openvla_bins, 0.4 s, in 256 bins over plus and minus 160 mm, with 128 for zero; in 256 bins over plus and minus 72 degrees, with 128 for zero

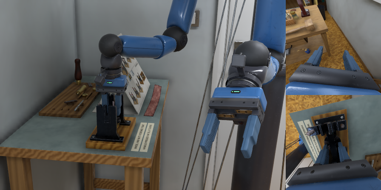R -105 54 1141, -1 95 33, -99 -5 13, 32. L 150 93 610, -37 78 -51, -82 -1 58, 66. Base. Camera 514, 1 -95 -32

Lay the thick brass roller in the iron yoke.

123 89 116 128 128 128 153 128 128 128 128 128 128 179 128 128 128
